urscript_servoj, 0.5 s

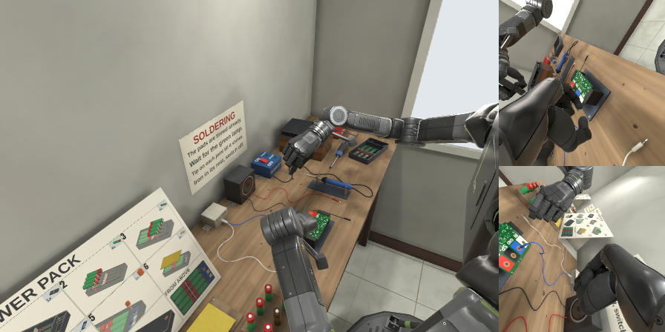R joints 53 37 -45 98 89 -54 -54, 526 -61 956, 38 34 -86, 2 93 37, 0, tips 25 44 80, 17 46 124, 6 44 75, -10 40 66, -22 39 60. L joints 39 45 -40 112 -95 70 116, 416 119 872, 30 -15 -94, 24 97 -8, 6, tips 17 -32 106, 18 -62 108, 7 -44 74, -10 -40 66, -21 -39 60. Torso joints 281. Base. Camera 200 607 1487, 49 -67 -56, -83 -55 -7
servoj([0.9192, 0.6490, -0.7802, 1.7119, 1.5555, -0.9343, -0.9496]) # right
rq_move(255) # right
set_thumb([0.025, 0.044, 0.080]) # right
set_index([0.017, 0.046, 0.124]) # right
set_middle([0.006, 0.044, 0.075]) # right
set_ring([-0.010, 0.040, 0.066]) # right
set_little([-0.022, 0.039, 0.060]) # right
servoj([0.6862, 0.7805, -0.7038, 1.9542, -1.6619, 1.2251, 2.0237]) # left
rq_move(240) # left
set_thumb([0.017, -0.032, 0.106]) # left
set_index([0.018, -0.062, 0.108]) # left
set_middle([0.007, -0.044, 0.074]) # left
set_ring([-0.010, -0.040, 0.066]) # left
set_little([-0.021, -0.039, 0.060]) # left
set_torso([0.281])
set_base([0.000, 0.000, 0.0000])

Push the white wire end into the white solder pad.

set_index([0.015, 0.048, 0.124]) # right
servoj([0.7915, 0.7514, -0.7536, 1.7120, -1.5272, 1.4483, 2.1203]) # left
rq_move(238) # left
